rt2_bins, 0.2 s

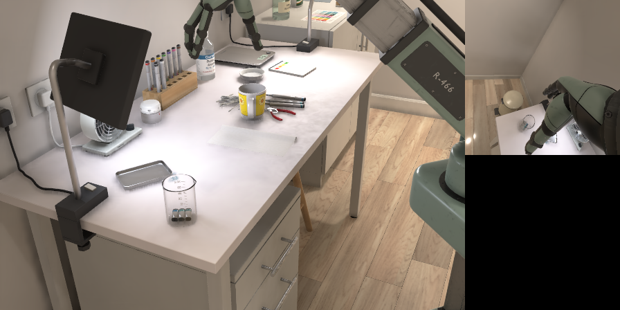R 511 -182 400, 0 1 -100, 100 -5 0, 96, tips 15 -12 123, 21 106 124, 4 106 125, -13 107 122. Camera 760 698 687, -24 -84 -48, -96 29 -3

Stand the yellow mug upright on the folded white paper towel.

0 114 96 116 128 128 125 0 128 128 128 128 128 128 128 128 128 128 128 128
